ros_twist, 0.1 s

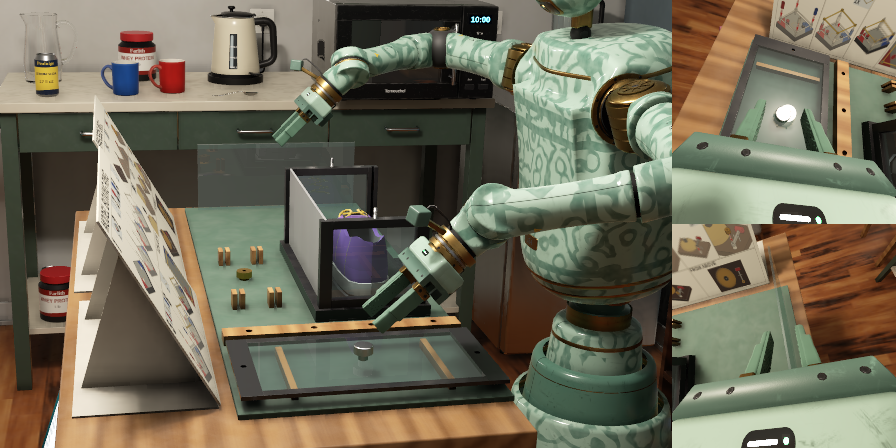R 575 -395 165, 70 -1 -71, -2 -100 0, 32. L 575 463 98, 75 0 -66, 0 -100 1, 50. Base. Camera 937 1807 647, -21 -93 -29, -98 21 3

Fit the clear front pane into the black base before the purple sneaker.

right_twist: {linear: {x: 0.034, y: 0.002, z: -0.085}, angular: {x: 0.00, y: 0.00, z: 0.00}}
right_gripper: {position: 0.032}
left_twist: {linear: {x: 0.000, y: 0.000, z: 0.000}, angular: {x: 0.00, y: 0.00, z: 0.00}}
left_gripper: {position: 0.050}
cmd_vel: {linear: {x: 0.000, y: 0.000}, angular: {z: 0.00}}
